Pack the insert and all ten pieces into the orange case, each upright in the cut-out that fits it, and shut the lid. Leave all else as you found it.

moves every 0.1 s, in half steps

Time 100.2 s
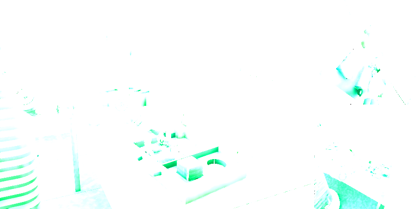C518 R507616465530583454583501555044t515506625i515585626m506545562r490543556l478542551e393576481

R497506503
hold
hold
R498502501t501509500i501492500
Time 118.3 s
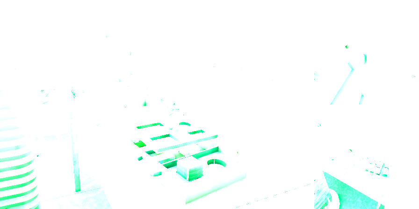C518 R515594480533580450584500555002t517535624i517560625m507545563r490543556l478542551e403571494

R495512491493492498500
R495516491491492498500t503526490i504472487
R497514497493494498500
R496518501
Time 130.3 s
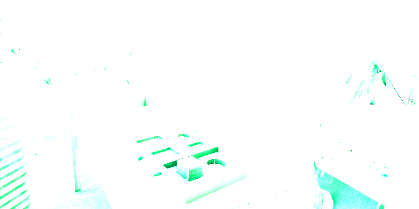C518 R464605640529581449587500549050t515502624i515591625m506543574r490541566l479539559e377578594

hold
R498502499500502500500
hold
R496500501
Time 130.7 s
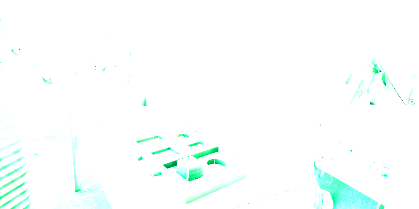C518 R464605640528581449588500548050t515502624i515591625m506543574r490541566l479539559e377578594

R499514496
R503538489
R507556481
R508558483
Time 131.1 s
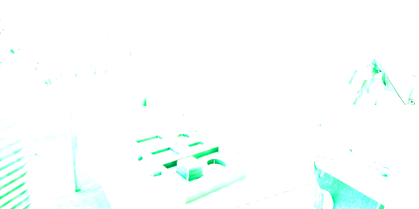C518 R465611639528581449588500548050t515502624i515591625m506543574r490541566l479539559e377579592

R506550486499500498500
R503538489
R500524492
R499512496
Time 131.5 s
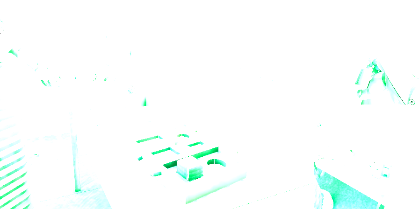C518 R466619636529581449588500548050t515502624i515591625m506543574r490541566l479539559e377581591

hold
hold
hold
Rt499512500i500488500
hold
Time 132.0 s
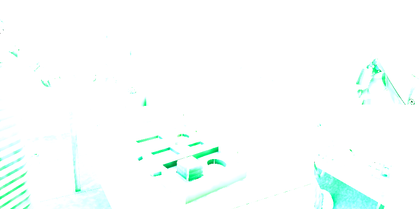C518 R466619636529581449588500548047t515504624i515588626m506543574r490541566l479539559e377581590

Rt500512500i501489500
Rt500498500i501500500
Rt501504500i501494500
Rt501511499i501487499m501500497r500500497l500500497
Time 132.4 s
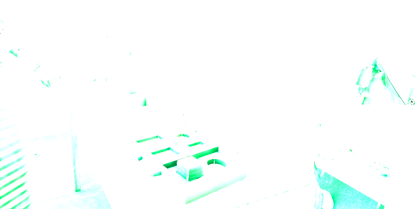C518 R466619636529581449588500548037t515510625i515582626m506543574r490541566l479539559e377581590

Rt501518498i501482498l501500497
Rm500500497r500500497
R499488498t501519498i501482497m500500497r500500497l501501498
R499464496m500500497l501500498
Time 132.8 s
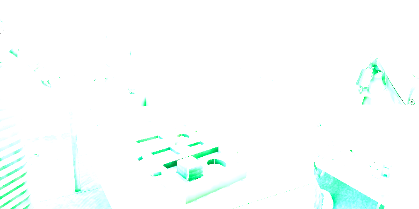C518 R466619636529581449588500548035t515512624i515579626m506544570r490540562l479540556e377581590

R505434488500498500500m500500497r500500497l500500498
R511410474m500500497r500500497l500500498
R518398462500496500500
R523392456500496500500m500500497r500501497l500501498
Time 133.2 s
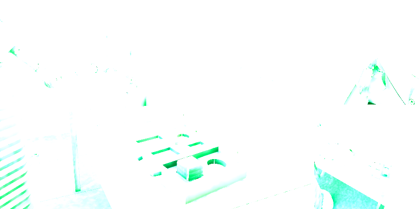C518 R468602632529581450587500550035t515512625i514579625m506544566r491540559l479540554e381580587

R524392454500494500500
R526392451500494500500
R526396447m500501498r499501499l500501499
R530398444500496500500
